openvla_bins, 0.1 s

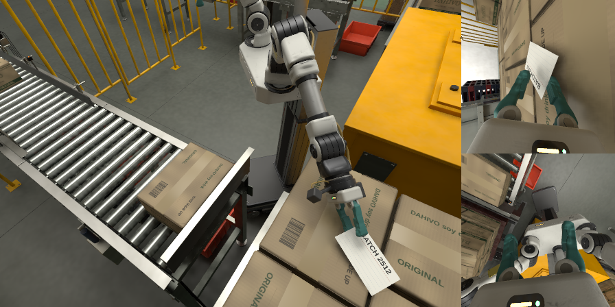R -109 -525 838, 5 63 78, -19 -76 63, 72. L 279 170 561, 25 95 -17, -15 21 97, 26. Camera 1836, -5 -63 -77

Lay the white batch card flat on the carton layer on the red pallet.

128 128 128 128 128 128 255 127 127 130 141 123 131 92
